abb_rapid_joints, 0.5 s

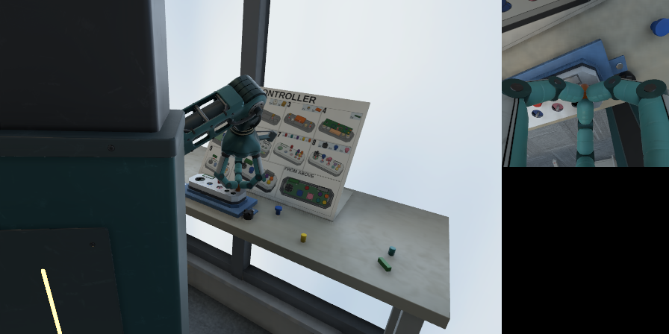R joints 67 -9 124 35 -94 125, 242 -221 51, 0 0 -100, -100 5 0, 6, tips 0 -12 136, 9 5 137, -11 6 137. Torso joints 660. Base. Camera -400 -141 376, 91 -15 -38, -14 -99 6
MoveAbsJ [67.2,-8.5,123.9,35.4,-94.3,125.3], vmax, fine, tool0;
g_MoveTo 6.3;
Set_thumb [0.0,-11.5,136.0];
Set_index [9.2,5.3,136.9];
Set_middle [-10.5,6.1,136.5];
Set_torso [659.7];
Set_base [0.0,0.0,0.0];

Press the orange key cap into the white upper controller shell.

MoveAbsJ [67.2,-8.9,122.4,35.3,-92.7,124.3], vmax, fine, tool0;
g_MoveTo 0.0;
Set_thumb [0.0,-3.5,130.6];
Set_index [-2.8,-1.7,126.9];
Set_middle [1.5,-0.9,127.1];
